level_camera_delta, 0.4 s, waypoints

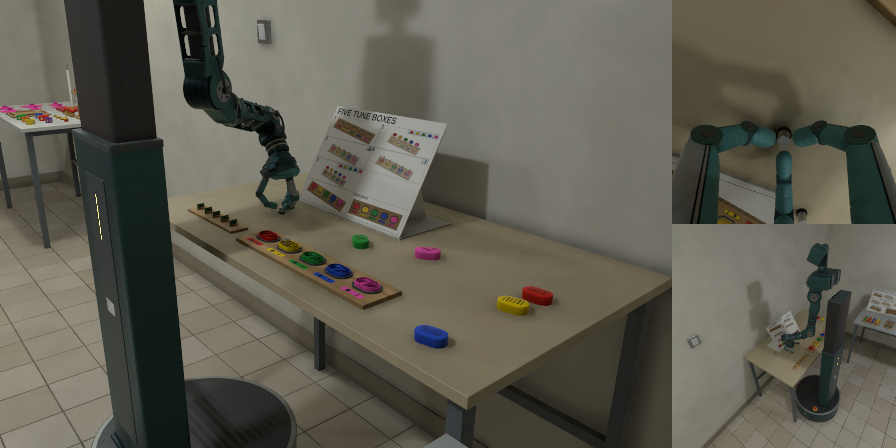R -147 483 1544, 0 100 0, -63 -1 78, 22, tips 0 -19 136, 17 10 137, -16 9 136. Base. Camera 495, 0 32 95, 100 0 0

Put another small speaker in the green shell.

R500502500500500500499t500502501i498499500m502499500
